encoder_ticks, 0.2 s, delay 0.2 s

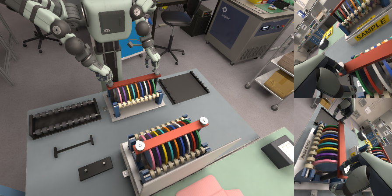R joints 145 43 33 121 22 -15 -68, 451 -143 187, 0 0 -100, 55 83 0, 22, tips 13 13 105, 16 61 105, 6 36 62, -8 33 56. L joints 143 10 53 127 64 1 41, 447 107 188, 2 -4 -100, -91 -41 0, 20, tips 12 -13 104, 12 -56 104, 6 -37 62, -8 -34 55. Torso joints 765. Base. Camera 1009 -223 734, -55 32 -77, 41 91 9
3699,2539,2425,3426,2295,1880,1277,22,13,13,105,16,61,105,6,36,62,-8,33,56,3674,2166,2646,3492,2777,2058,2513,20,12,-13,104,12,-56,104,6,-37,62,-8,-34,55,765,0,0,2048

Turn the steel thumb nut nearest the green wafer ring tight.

3691,2539,2422,3408,2292,1873,1267,16,13,13,105,15,48,102,5,36,63,-8,33,55,3668,2158,2641,3476,2781,2050,2515,25,12,-13,104,7,-64,104,5,-37,62,-8,-34,55,765,0,0,2047
